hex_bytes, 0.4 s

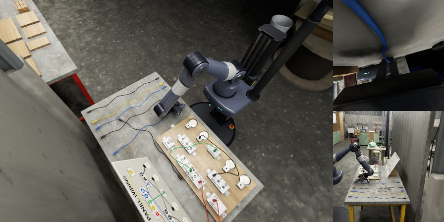R 134 993 614, 65 57 50, -61 0 79, 11. Base. Camera 1008, 2 87 50, 100 -3 0

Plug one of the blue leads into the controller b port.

55D7556CD8028D07FFFFF800800800
